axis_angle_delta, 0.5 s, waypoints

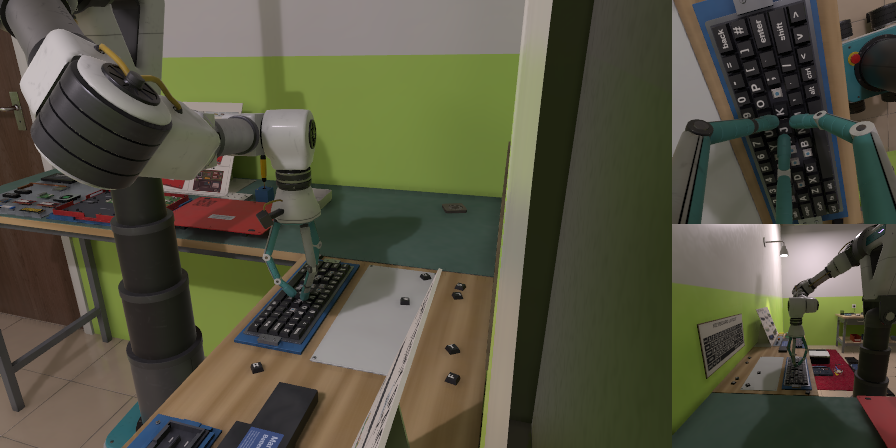R 354 -62 26, 0 1 -100, -66 75 1, 14, tips 0 -13 199, 11 7 199, -12 7 199. Base. Camera 628 -825 474, -24 90 -37, 97 25 -3

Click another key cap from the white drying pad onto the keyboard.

position: 0.0 0.0 0.0; rotation: 0.11 0.79 -0.61 0.1; gripper: 1.6; thumb: 0.0 -0.1 0.0; index: 0.1 0.1 0.0; middle: -0.1 0.0 0.0
base: 0.0 0.0 0.0
